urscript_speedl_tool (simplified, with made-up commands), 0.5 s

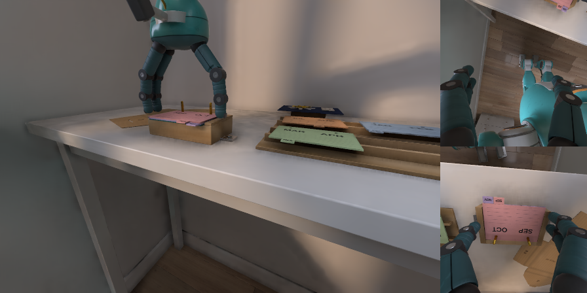R -62 36 290, -2 100 0, -94 -2 35, 114, tips 0 -67 145, 12 65 146, -12 65 147. L -210 -116 125, 0 100 0, 98 0 -22, 126, tips 0 75 145, 12 -74 147, -12 -74 147. Base. Camera 89, 0 35 94, 100 0 0

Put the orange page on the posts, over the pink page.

right: speedl(in_tool([-0.033, -0.059, -0.092, 0.00, 0.00, 0.00]), a=5)
right: rq_move(24)
right: set_thumb([0.000, 0.000, 0.000])
right: set_index([0.000, 0.000, 0.000])
right: set_middle([0.000, 0.000, 0.000])
left: speedl(in_tool([0.000, 0.000, 0.000, 0.00, 0.00, 0.00]), a=5)
left: rq_move(0)
left: set_thumb([0.000, 0.000, 0.000])
left: set_index([0.000, 0.000, 0.000])
left: set_middle([0.000, 0.000, 0.000])
set_base([0.000, 0.000, 0.000])
